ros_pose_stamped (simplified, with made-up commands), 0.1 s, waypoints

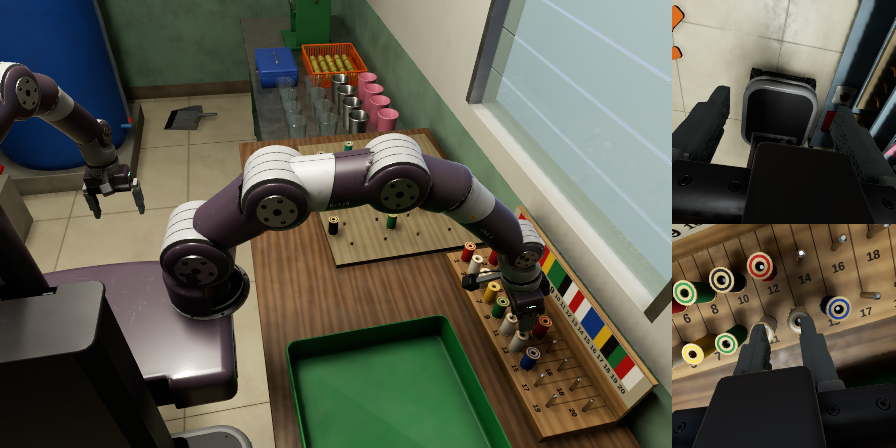R -14 -770 117, -4 -34 -94, -99 13 0, 30. L 514 51 55, 0 0 -100, 0 -100 0, 94. Base. Camera -461 -263 862, 71 -18 -68, -21 -98 5
right_pose: {position: {x: -0.0142, y: -0.7705, z: 0.1167}, orientation: {x: 0.649, y: -0.741, z: 0.115, w: 0.129}}
right_gripper: {position: 0.0300}
left_pose: {position: {x: 0.5138, y: 0.0509, z: 0.0551}, orientation: {x: -1.000, y: 0.000, z: 0.000, w: 0.001}}
left_gripper: {position: 0.0940}
base: {forward: 0.0000, left: 0.0000, turn_left: 0.000}

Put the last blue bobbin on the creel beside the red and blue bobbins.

right_pose: {position: {x: 0.0322, y: -0.7521, z: 0.1215}, orientation: {x: 0.678, y: -0.714, z: 0.119, w: 0.123}}
right_gripper: {position: 0.0340}
left_pose: {position: {x: 0.5139, y: 0.0508, z: 0.0552}, orientation: {x: -1.000, y: 0.000, z: 0.000, w: 0.000}}
base: {forward: 0.0003, left: 0.0000, turn_left: 0.000}
